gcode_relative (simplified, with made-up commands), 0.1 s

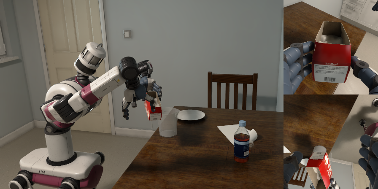R 720 -306 1042, -3 42 -91, -94 -33 -12, 99, tips 0 -59 145, 23 58 147, 0 58 147, -23 58 146. L 685 -47 1019, 43 -77 -47, -86 -51 7, 60, tips 0 40 145, 23 -35 146, 0 -37 147, -23 -37 147. Camera 1182 -1462 1488, -35 89 -29, 94 34 -6

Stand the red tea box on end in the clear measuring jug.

T1 G91 G1 X-0.3 Y0.0 Z-0.3 A0.0 B0.0 C0.0 S99.9
T2 G91 G1 X0.3 Y11.1 Z4.9 A2.8 B1.9 C2.0 S45.3
